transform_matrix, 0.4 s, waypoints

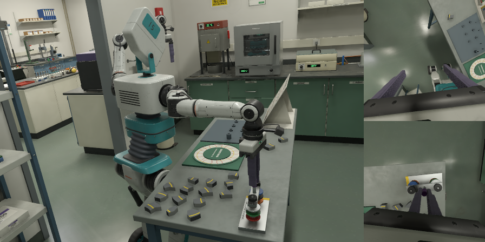R -128 -759 964, 0 0 -100, -99 -16 0, 17. L 437 243 1277, 0 0 -100, 0 -100 0, 128. Base. Camera -918 -1236 1519, 66 67 -32, 69 -72 -10
right matrix: 0.161 -0.987 0.000 -0.128 -0.987 -0.161 -0.001 -0.759 0.001 0.000 -1.000 0.964; gripper: 0.017
left matrix: 1.000 0.000 0.000 0.437 0.000 -1.000 -0.001 0.243 0.000 0.001 -1.000 1.277; gripper: 0.128
base: 0.000 0.000 0.000

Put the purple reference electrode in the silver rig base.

right matrix: 0.162 -0.987 0.004 -0.128 -0.987 -0.162 0.002 -0.759 -0.001 -0.004 -1.000 0.937; gripper: 0.012
left matrix: 1.000 0.000 0.000 0.438 0.000 -1.000 0.000 0.242 0.000 0.000 -1.000 1.277
